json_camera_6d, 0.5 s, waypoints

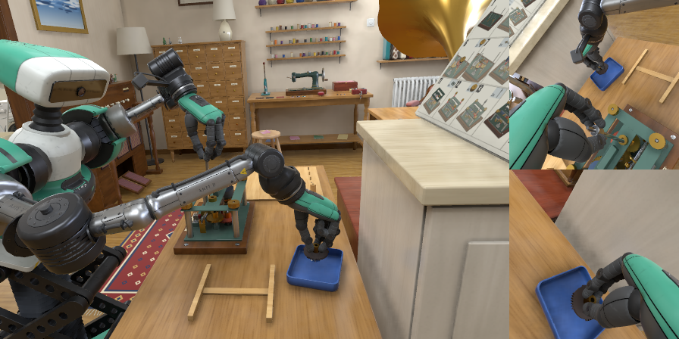R 120 150 675, 4 94 33, 96 -13 24, 4, tips 14 37 125, 24 55 126, 7 58 126, -10 43 56, -22 41 51. L -112 -35 775, 3 94 34, -87 -14 47, 7, tips 15 -36 124, 24 -56 126, 7 -59 126, -10 -43 56, -22 -41 51. Base. Camera 435, -6 -94 -33
{"right": {"position": [0.120, 0.150, 0.675], "rotation": [-0.266, -0.304, 0.915, 0.963, -0.127, 0.238], "gripper": 0.004, "thumb": [0.014, 0.037, 0.125], "index": [0.024, 0.055, 0.126], "middle": [0.007, 0.058, 0.126], "ring": [-0.010, 0.043, 0.056], "little": [-0.022, 0.041, 0.051]}, "left": {"position": [-0.112, -0.035, 0.775], "rotation": [-0.493, 0.313, -0.812, -0.870, -0.143, 0.472], "gripper": 0.007, "thumb": [0.015, -0.036, 0.124], "index": [0.024, -0.056, 0.126], "middle": [0.007, -0.059, 0.126], "ring": [-0.010, -0.043, 0.056], "little": [-0.022, -0.041, 0.051]}, "base": [0.000, 0.000, 0.000]}

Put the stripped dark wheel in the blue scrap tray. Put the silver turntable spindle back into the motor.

{"right": {"position": [0.120, 0.149, 0.675], "rotation": [-0.266, -0.304, 0.915, 0.963, -0.127, 0.237], "gripper": 0.000, "thumb": [0.016, 0.052, 0.120], "index": [0.022, 0.048, 0.123], "middle": [0.006, 0.048, 0.122], "ring": [-0.010, 0.043, 0.056], "little": [-0.021, 0.041, 0.052]}, "left": {"position": [-0.108, -0.026, 0.779], "rotation": [-0.497, 0.319, -0.807, -0.865, -0.112, 0.488], "gripper": 0.000, "thumb": [0.016, -0.053, 0.118], "index": [0.022, -0.047, 0.122], "middle": [0.006, -0.050, 0.122], "ring": [-0.010, -0.043, 0.056], "little": [-0.021, -0.041, 0.051]}, "base": [0.000, 0.000, 0.000]}
